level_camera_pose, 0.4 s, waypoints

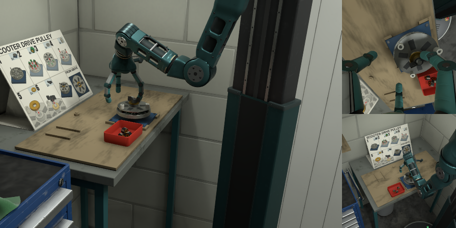R -149 495 1399, 0 100 0, 33 0 -94, 109, tips 0 -63 152, 54 31 153, -54 31 153. Base. Camera 594, 2 37 93, 100 -6 0
R463624600500600500533500406109t500500500i500500500m500500500 B500500500

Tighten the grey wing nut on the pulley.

R463624598500600500532500405113i506504499 B500500501
